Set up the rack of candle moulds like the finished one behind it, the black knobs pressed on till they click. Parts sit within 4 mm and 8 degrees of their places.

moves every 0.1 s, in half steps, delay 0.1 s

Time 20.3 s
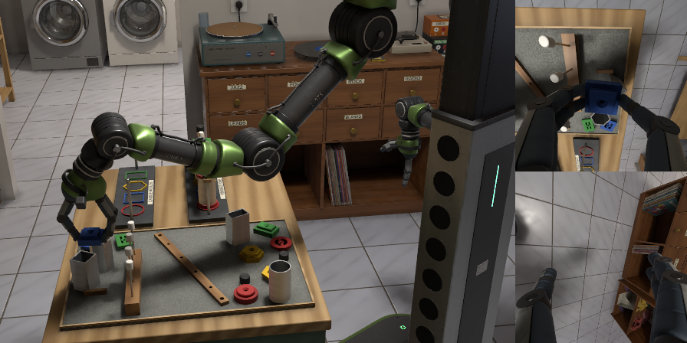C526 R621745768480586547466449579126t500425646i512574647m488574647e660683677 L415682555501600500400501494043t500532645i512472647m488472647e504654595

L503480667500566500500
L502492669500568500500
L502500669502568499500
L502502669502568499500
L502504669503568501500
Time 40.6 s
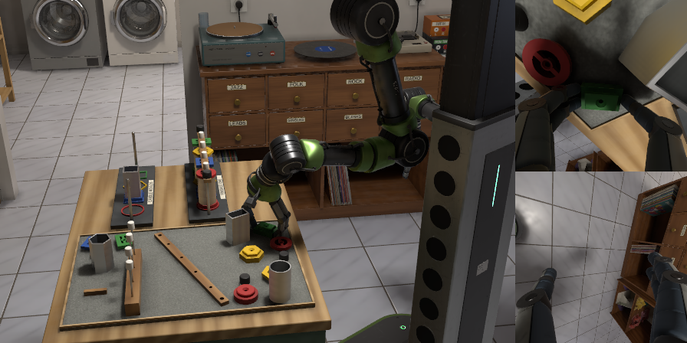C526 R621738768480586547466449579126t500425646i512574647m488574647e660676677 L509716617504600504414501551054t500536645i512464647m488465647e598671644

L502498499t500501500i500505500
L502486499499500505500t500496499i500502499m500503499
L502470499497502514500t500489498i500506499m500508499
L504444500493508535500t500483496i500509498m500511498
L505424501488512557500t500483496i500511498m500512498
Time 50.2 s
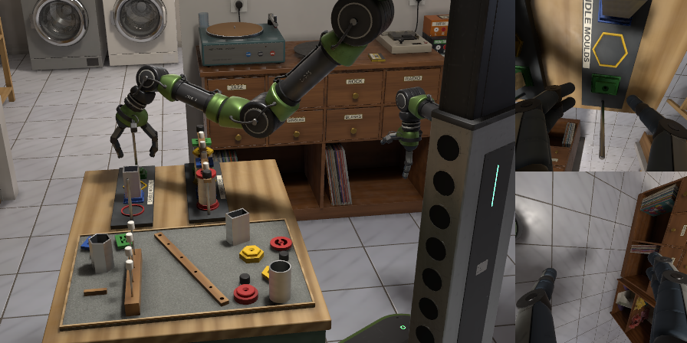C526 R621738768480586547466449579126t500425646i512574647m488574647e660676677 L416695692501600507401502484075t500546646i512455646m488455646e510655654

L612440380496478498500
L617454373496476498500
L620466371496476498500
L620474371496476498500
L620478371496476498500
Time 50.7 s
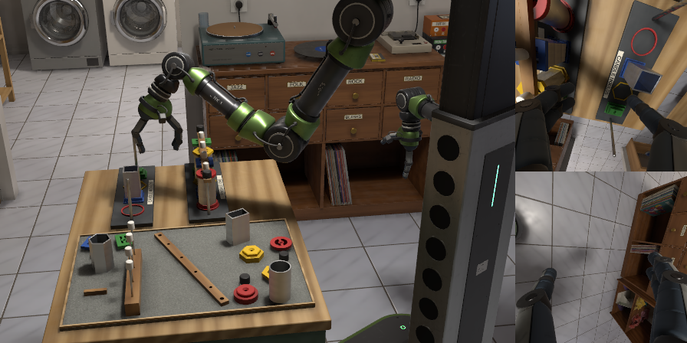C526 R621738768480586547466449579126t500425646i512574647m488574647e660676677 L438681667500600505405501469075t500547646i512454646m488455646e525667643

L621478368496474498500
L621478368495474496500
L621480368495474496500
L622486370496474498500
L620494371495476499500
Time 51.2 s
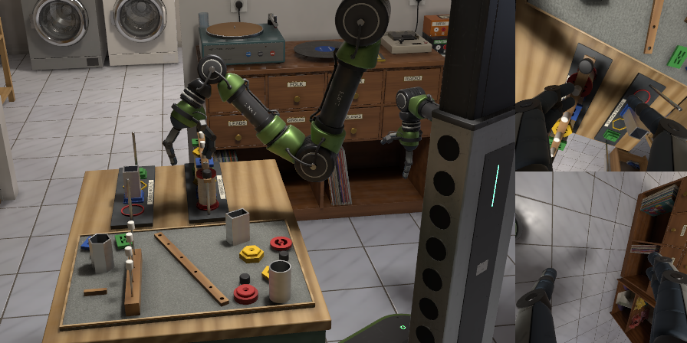C526 R621738768480586547466449579126t500425646i512574647m488574647e660676677 L463677639500600503412501452075t500547646i512454646m488455646e544675632

L616510375495476499500
L607528383495478499500
L589552404
L567568426497498499500
L543574455497510499500
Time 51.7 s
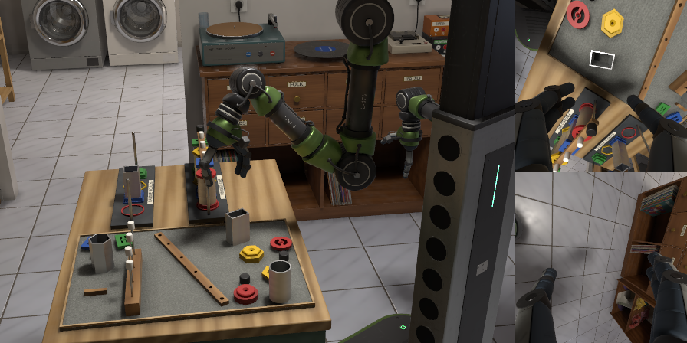C526 R621738768480586547466449579126t500425646i512574647m488574647e660676677 L486680613500600501422500438075t500547646i512454646m488455646e567678628

L525568475497516499500
L510554489498514501500
L504536495500510500500
L501520497
hold
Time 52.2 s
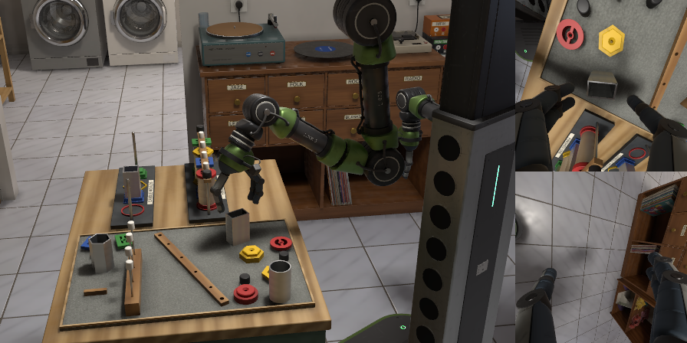C526 R621738768480586547466449579126t500425646i512574647m488574647e660676677 L492693607500600500417500445075t500547646i512454646m488455646e582677631

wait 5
L500500500
hold
hold
L502516499t500495500i500505500m500505500
L502532499
L502544499t500495500i500505500m500505500
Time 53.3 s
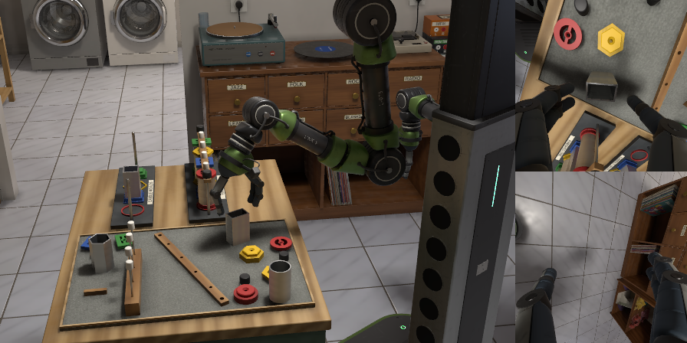C526 R621738768480586547466449579126t500425646i512574647m488574647e660676677 L491695607500600500416500445074t500546646i512455646m488455646e582676631

L500540500t500495500i500505500m500505500
L499528498t500495500i500505500m500505500
L502516499t500495500i500505500m500505500
L502506499t500495500i500505500m500505500
Lt500495500i500505500m500505500
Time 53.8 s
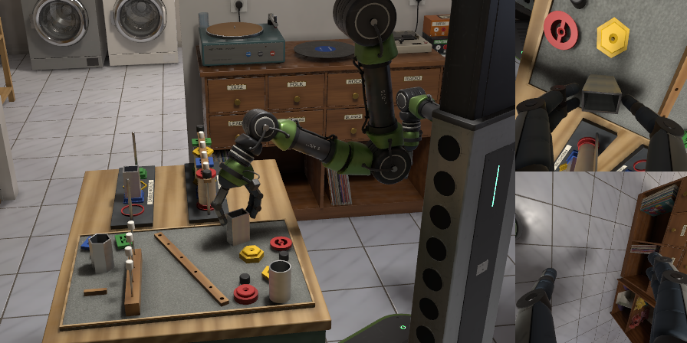C526 R621738768480586547466449579126t500425646i512574647m488574647e660676677 L491702607500600500416500445058t500538646i512463646m488463646e586676631

Lt500495500i500505500m500505500
Lt500495500i500505500m500505500
Lt500495500i500505500m500505500
Lt500499500i500501500m500501500
Lt500494498i500504499m500504499
L499494498t500488497i500508498m500509498
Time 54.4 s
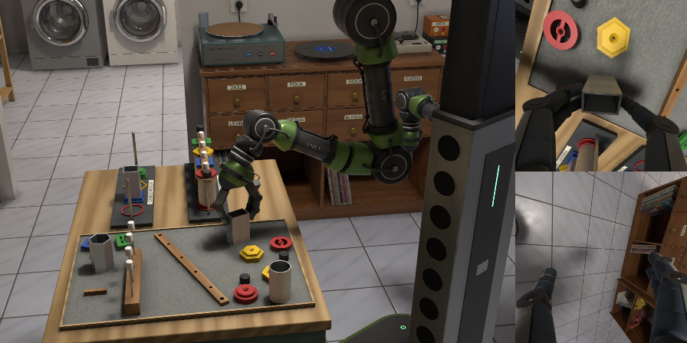C526 R621738768480586547466449579126t500425646i512574647m488574647e660676677 L491702607500600500416500445047t500533646i512468647m488468647e586676631

L499480498t500483495i500512497m500512497
L494460501500502500500t500485496
L476438507500504500500t500485496i500513497m500513497
L449422517500506500500
L411420531500510500500
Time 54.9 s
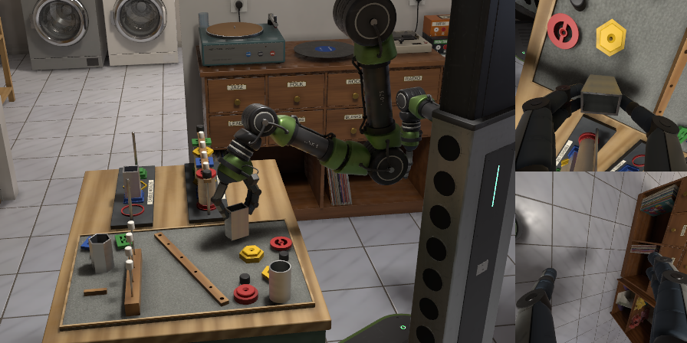C526 R621738768480586547466449579126t500425646i512574647m488574647e660676677 L491698607500600500416500446045t500531645i512469646m488469646e582676631

L379428548500514500500
L359442565500516500500
L354454579500518500500
L358460594501518502500
L366462603501518502500
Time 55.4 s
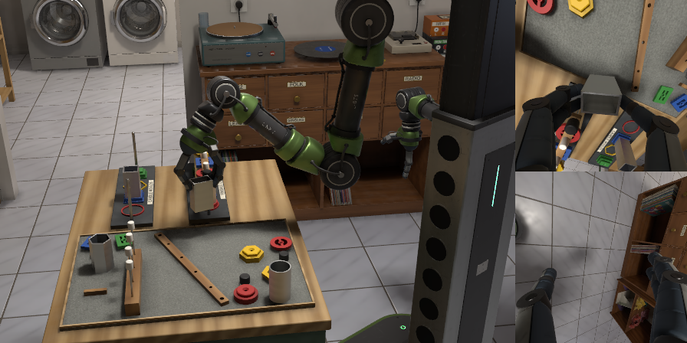C526 R621738768480586547466449579126t500425646i512574647m488574647e660676677 L469684617500600500412500453045t500531645i512469646m488469646e551677627

L372462613501516502500
L381462619501516502500
L389464629501518502500
L395464634501518502500
L404468643501518502500
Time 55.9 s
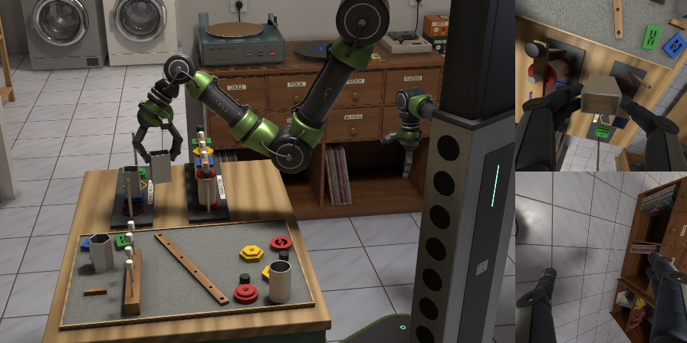C526 R621738768480586547466449579126t500425646i512574647m488574647e660676677 L438675643501600499406501466045t500531645i512469646m488469646e524668636

L412474647501518502500
L422486653501518502500
L431498652502516503500
L444516642502516503500
L455534626502514503500
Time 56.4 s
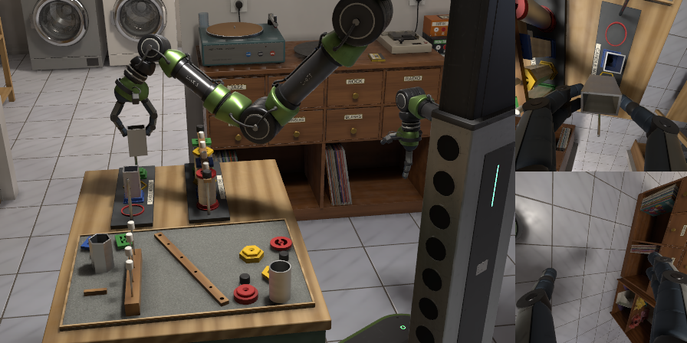C526 R621738768480586547466449579126t500425646i512574647m488574647e660676677 L419671675501600499402501479045t500531645i512469646m488469646e507654651

L470558598501512502500
L481574568
L492580537501504502500
L497574514
L501556502
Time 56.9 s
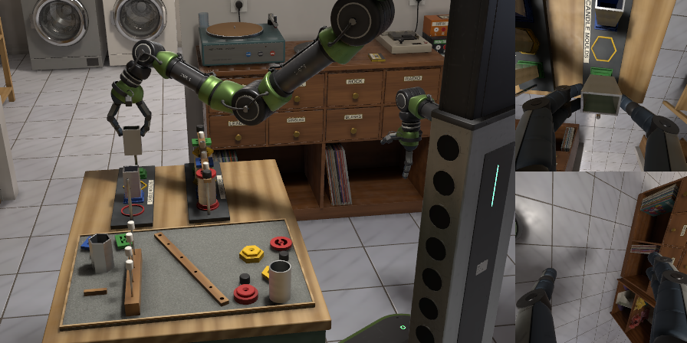C526 R621738768480586547466449579126t500425646i512574647m488574647e660676677 L412683696500600499401500487045t500531645i512469646m488469646e504647660

L502536499
L503518498
hold
hold
hold
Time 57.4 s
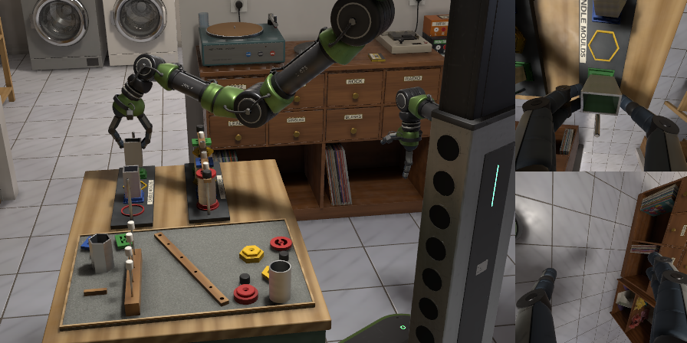C526 R621738768480586547466449579126t500425646i512574647m488574647e660676677 L412691696500600499401500487045t500531645i512469646m488469646e505649659

hold
hold
hold
L504494500
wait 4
L502506499501502497500
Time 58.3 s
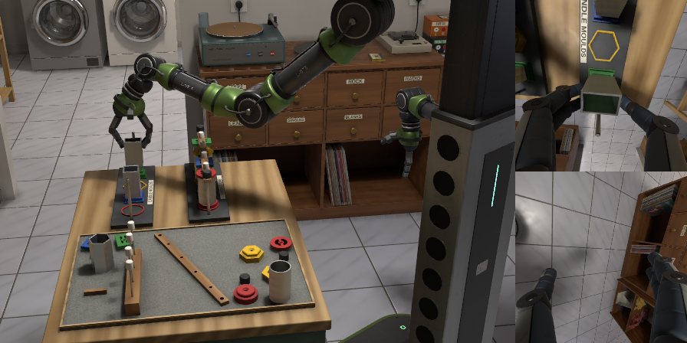C526 R621738768480586547466449579126t500425646i512574647m488574647e660676677 L412691696500600500401500487045t500531645i512469646m488469646e505649659

L502514499502502496500
L499520498
L501520497
L502518499
L503516498
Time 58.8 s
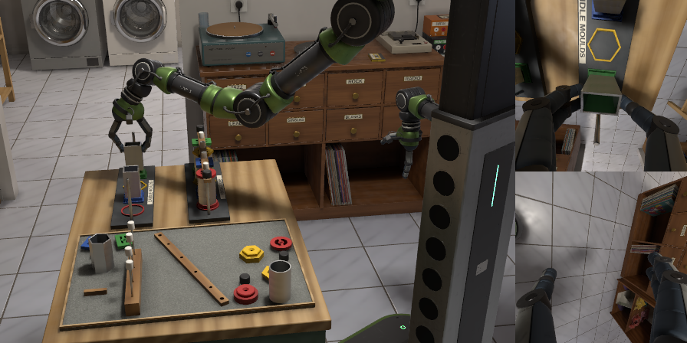C526 R621738768480586547466449579126t500425646i512574647m488574647e660676677 L412694696502600501401502488045t500531645i512469646m488469646e505649659

L503512501
hold
L502502499
hold
hold
hold
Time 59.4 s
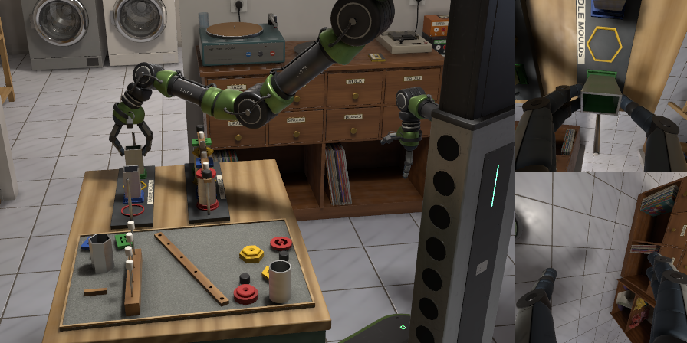C526 R621738768480586547466449579126t500425646i512574647m488574647e660676677 L412697696502600501401502488045t500531645i512469646m488469646e505649659

Lt500489498i500510498m500510498
L503500501t500496500i500503500m500503500
Lt500501500i500499500m500499500
L503496501t500502500i500498500m500498500
L503482498t500503500i500497500m500497500
L503462498t500504500i500496500m500496500
L508436493500496500500t500512500i500488500m500488500
L516418483501492502500t500514500i500487500m500487500
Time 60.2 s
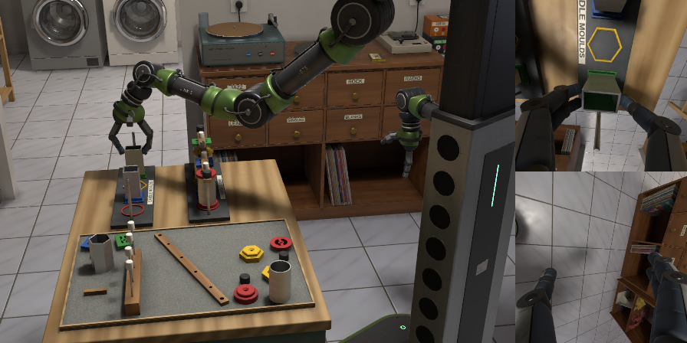C526 R621738768480586547466449579126t500425646i512574647m488574647e660676677 L412695696502600501401502488052t500534645i512466646m488466647e505649659

L536414459502482503500t500511500i500490500m500490500
L557424432501472506500
L583444402501462506500
L600462383503454505500
L611480371503448505500
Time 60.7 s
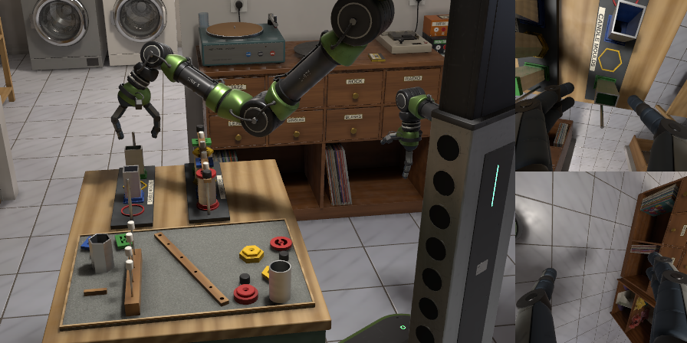C526 R621738768480586547466449579126t500425646i512574647m488574647e660676677 L418680689499600502403499476077t500548645i512454647m488454647e510655655

L615492367503444505500
L617500365503444505500
L617502365503444505500
L615502367503446505500
L615502367503446505500
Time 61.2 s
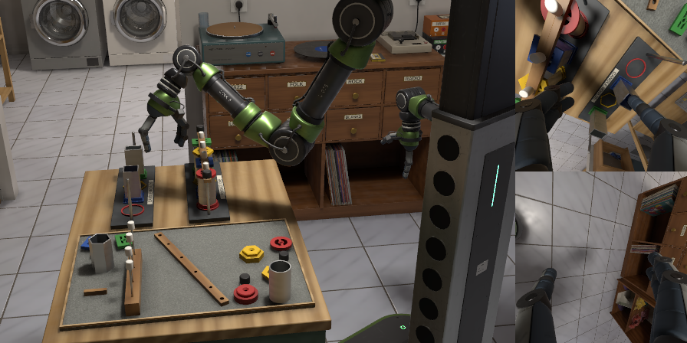C526 R621738768480586547466449579126t500425646i512574647m488574647e660676677 L443677658492600504421496438077t500548645i512454647m488454647e529669642

L615504367503446505500
L617504365502444503500
L614504365500444504500
L614504365499444503500
L615508367499446503500
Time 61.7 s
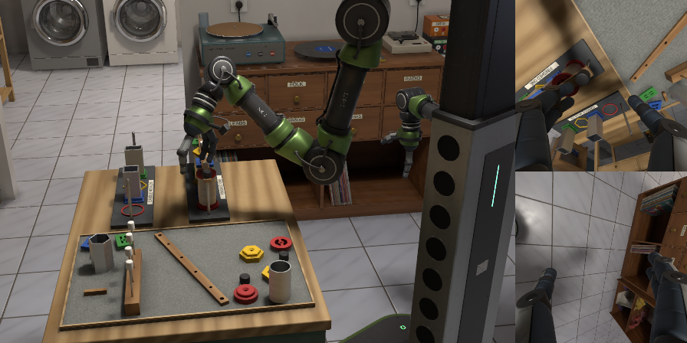C526 R621738768480586547466449579126t500425646i512574647m488574647e660676677 L467677629486599502452495412077t500548645i512454647m488454647e549676631

L614514368500446500500
L612526369500446496500
L604540376501448490500
L591562391502454487500
L572580411505462485500
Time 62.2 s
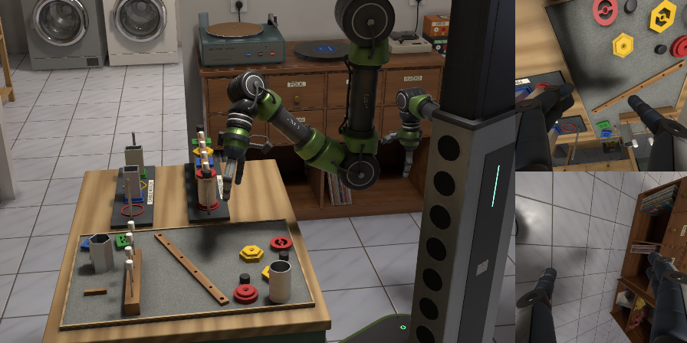C526 R621738768480586547466449579126t500425646i512574647m488574647e660676677 L490681601486599498490496401077t500548645i512454647m488454647e568678628

L550596439505474485500
L529602463506484487500
L513594483504492488500
L505578492504494491500
L502554499503496493500
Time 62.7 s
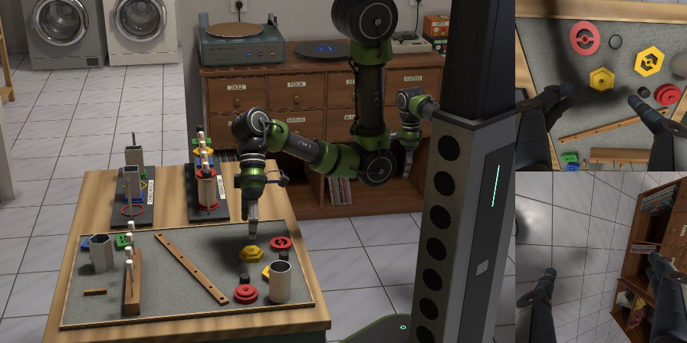C526 R621738768480586547466449579126t500425646i512574647m488574647e660676677 L500700588497600500509501400077t500548645i512454647m488454647e576677631

L502536499
hold
hold
hold
hold
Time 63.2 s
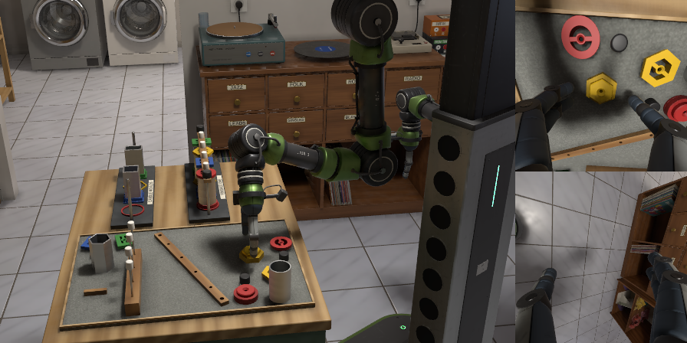C526 R621738768480586547466449579126t500425646i512574647m488574647e660676677 L500708588500600502511502401077t500548645i512454647m488453647e577677631

hold
L500500500
hold
L500502500
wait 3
L500516500t500495500i500504500m500504500
L500532500i500505500m500505500
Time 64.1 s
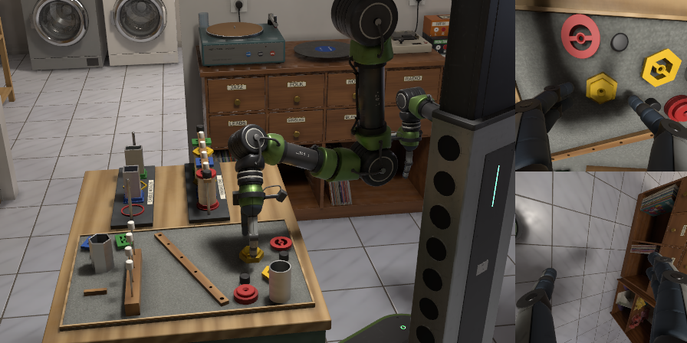C526 R621738768480586547466449579126t500425646i512574647m488574647e660676677 L500708588500600502511502401077t500548645i512454647m488453647e577677631

L500542500t500495500i500505500
L502540499t500495500i500505500m500505500
L502528499t500495500i500505500m500505500
L502516499500500500500t500495500i500505500m500505500
Lt500495500i500505500m500505500
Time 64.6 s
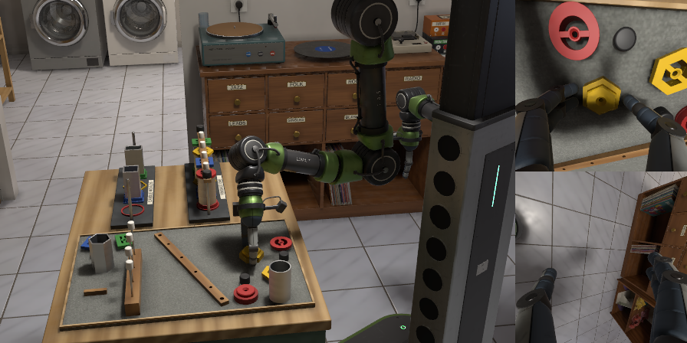C526 R621738768480586547466449579126t500425646i512574647m488574647e660676677 L500716588500600502511502401064t500541645i512460647m488460647e578677632

Lt500495500i500505500m500505500
Lt500495500i500505500m500505500
Lt500495500i500505500m500505500
Lt500495500i500505500m500505500
Lt500495500i500505500m500505500
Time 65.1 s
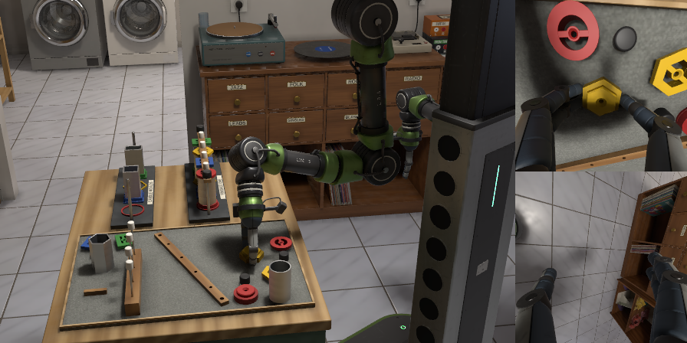C526 R621738768480586547466449579126t500425646i512574647m488574647e660676677 L500716588500600502511502401050t500535645i512468647m488467647e578677632

Lt500497500i500502500m500502500
L500496500t500491498i500506499m500506499
L500484500t500485497i500510498m500510498
L497464502500502500500t500484496i500512497m500512497
L480440510500506500500t500484496i500513497m500513497
L460422522500512500500i500514497m500514497
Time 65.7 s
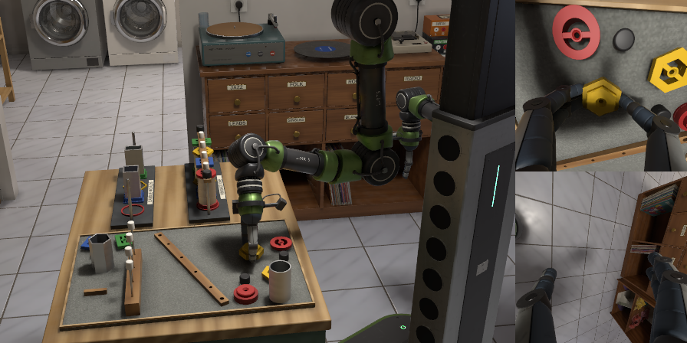C526 R621738768480586547466449579126t500425646i512574647m488574647e660676677 L500713589500600502510502401047t500532645i512468647m488468647e578677632

L427418542500520500500
L401424560500528500500
L378436577502532499500
L372446585502536499500
L371454595502536499500
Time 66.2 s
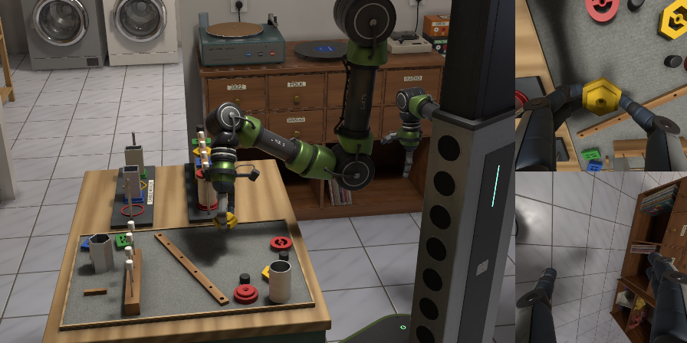C526 R621738768480586547466449579126t500425646i512574647m488574647e660676677 L481697600501600501493501400047t500532645i512469647m488469647e562678627

L374456600501536502500
L379458604501536502500
L382458607501538502500
L385458612501538502500
L388458615501536502500
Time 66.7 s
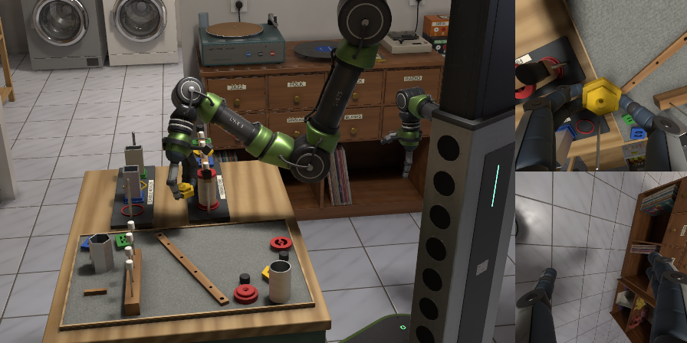C526 R621738768480586547466449579126t500425646i512574647m488574647e660676677 L454688622502600501466501406047t500532645i512469647m488469647e538674630

L392458619501536502500
L397460623501536502500
L402464628501538502500
L406472630503538501500
L413484630503536501500
